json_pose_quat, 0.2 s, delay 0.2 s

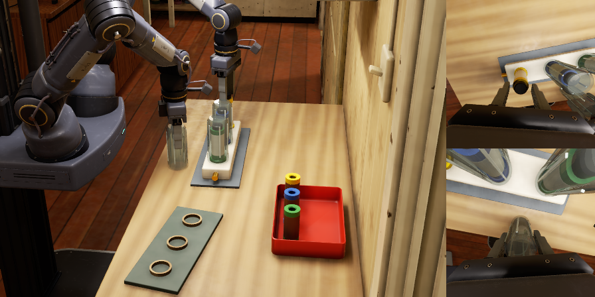R 364 -49 83, 0 0 -100, 30 -95 0, 55. L 480 129 152, 0 0 -100, -26 -96 0, 46. Base. Camera 700 -1549 839, -12 88 -46, 99 13 -1
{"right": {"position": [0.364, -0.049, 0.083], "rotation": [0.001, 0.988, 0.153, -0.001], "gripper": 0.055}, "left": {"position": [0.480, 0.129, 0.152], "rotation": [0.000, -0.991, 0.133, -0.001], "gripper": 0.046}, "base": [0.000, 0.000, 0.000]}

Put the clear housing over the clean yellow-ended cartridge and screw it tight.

{"right": {"position": [0.364, -0.049, 0.092], "rotation": [0.000, 0.988, 0.155, -0.002], "gripper": 0.045}, "left": {"position": [0.480, 0.130, 0.160], "rotation": [0.001, -0.991, 0.133, 0.000]}}
